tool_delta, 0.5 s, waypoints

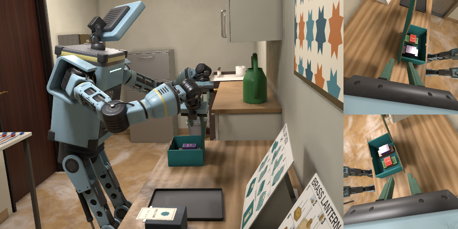R 89 382 1547, 13 80 59, 96 4 -27, 36. L 152 367 1957, -8 76 -64, -99 -1 12, 36. Base. Camera 612, -1 21 98, 100 6 0

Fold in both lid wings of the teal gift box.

R518514496507504483500 L501500499500500500500 B500500500
